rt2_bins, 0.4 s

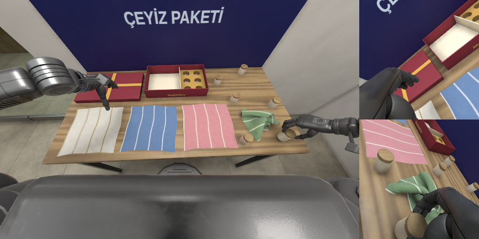R 286 -532 82, 0 0 -100, 70 71 0, 38, tips 15 19 124, 24 72 126, 6 72 125, -10 41 57, -22 42 51. L 400 291 213, 0 0 -100, -100 0 0, 96, tips 15 12 123, 21 -106 124, 4 -106 125, -13 -107 122, -28 -104 102. Base. Head 0 60. Camera 63 -1 611, 49 0 -87, 0 -100 0

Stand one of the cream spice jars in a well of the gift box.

0 136 138 172 128 128 128 194 128 132 126 128 126 127 128 126 128 127 129 127 128 128 128 128 128 128 128 128 128 0 128 128 128 128 128 128 128 128 128 128 128 128 128 128 128 128 128 128 128 128
